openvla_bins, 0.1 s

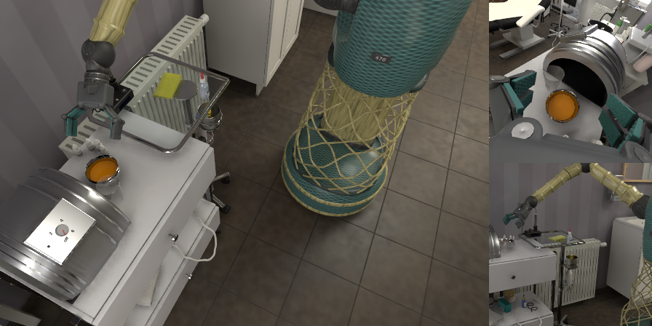R -416 -69 948, -8 100 2, -100 -8 2, 112. Camera 1718, 2 -55 -84

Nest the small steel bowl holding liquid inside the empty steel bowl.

128 122 126 128 128 128 254
